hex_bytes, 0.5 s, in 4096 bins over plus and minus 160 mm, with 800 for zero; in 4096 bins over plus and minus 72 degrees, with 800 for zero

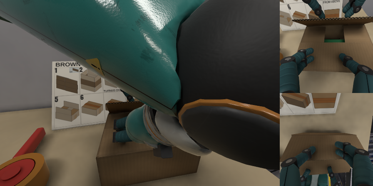R 10 134 323, 7 99 12, 97 -10 23, 51, tips 0 -37 145, 12 30 145, -12 32 145. L 6 176 210, -18 71 68, 98 10 16, 66, tips 0 42 145, 12 -41 147, -12 -41 146. Base. Head 0 20. Camera 300, 0 34 94, 100 0 0

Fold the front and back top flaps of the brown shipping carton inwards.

7B27DC99684E74387072B8006EB82C800904821800955825800800800800800800786800800800800800800800800800800800800800800
